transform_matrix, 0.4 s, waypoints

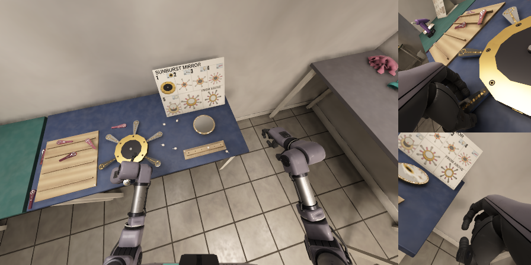R 470 -351 134, 13 3 -99, 96 25 14, 4, tips 15 33 108, 22 60 110, 5 43 74, -11 40 66, -27 38 60. L 309 402 10, -4 -2 -100, 2 -100 2, 35, tips 15 -22 125, 23 -72 125, 5 -71 125, -11 -40 64, -27 -38 57. Base. Head 0 66. Camera 220 0 786, 41 0 -91, 0 -100 0
right matrix: -0.254 0.958 0.131 0.470 0.967 0.251 0.034 -0.351 0.000 0.135 -0.991 0.134; gripper: 0.004; thumb: 0.015 0.033 0.108; index: 0.022 0.060 0.110; middle: 0.005 0.043 0.074; ring: -0.011 0.040 0.066; little: -0.027 0.038 0.060
left matrix: 0.999 0.023 -0.037 0.309 0.022 -1.000 -0.018 0.402 -0.038 0.017 -0.999 0.010; gripper: 0.035; thumb: 0.015 -0.022 0.125; index: 0.023 -0.072 0.125; middle: 0.005 -0.071 0.125; ring: -0.011 -0.040 0.064; little: -0.027 -0.038 0.057
base: 0.000 0.000 0.000
head: 0.001 1.150

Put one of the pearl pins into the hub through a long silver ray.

right index: 0.022 0.061 0.110; middle: 0.005 0.043 0.075; ring: -0.011 0.040 0.067; little: -0.027 0.037 0.059
left matrix: 0.999 0.023 -0.037 0.309 0.022 -1.000 -0.018 0.403 -0.038 0.017 -0.999 0.033; middle: 0.005 -0.072 0.125; ring: -0.011 -0.040 0.066; little: -0.027 -0.038 0.058
